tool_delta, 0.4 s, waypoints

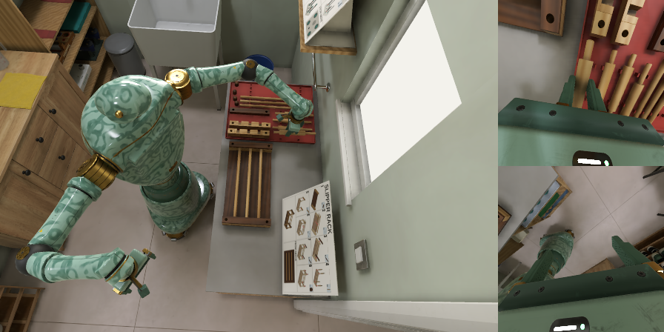R -321 987 78, 0 100 0, -51 0 -86, 110. L 238 1210 768, -15 99 1, 7 0 100, 22. Base. Camera 1297, 3 90 43, 100 -3 0

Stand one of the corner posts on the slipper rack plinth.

R500500500 L530359463502446513478 B500500500
